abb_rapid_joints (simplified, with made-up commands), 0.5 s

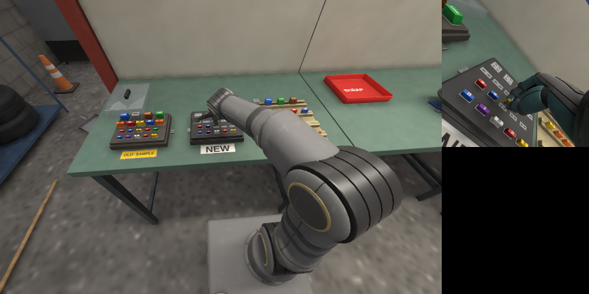R joints 0 -2 21 113 -28 31 40, 491 131 65, 10 0 -99, 99 0 10, 1, tips 12 33 105, 20 46 105, 5 47 105. Torso joints 403. Base. Camera 15 153 505, 62 -5 -78, -8 -100 0
MoveAbsJ [-0.2,-1.7,20.7,113.0,-27.5,30.8,40.1], v10, fine, tool0;
g_MoveTo 0.9;
Set_thumb [12.5,32.8,104.5];
Set_index [19.8,45.9,105.5];
Set_middle [5.0,46.5,105.2];
Set_torso [403.2];
Set_base [0.0,0.0,0.0];

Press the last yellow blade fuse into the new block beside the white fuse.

MoveAbsJ [-0.7,-1.1,21.8,113.2,-33.0,32.5,46.4], v10, fine, tool0;
g_MoveTo 0.0;
Set_thumb [14.4,48.3,98.1];
Set_index [18.1,38.7,102.7];
Set_middle [5.0,39.0,101.2];
Set_base [0.2,0.0,0.0];
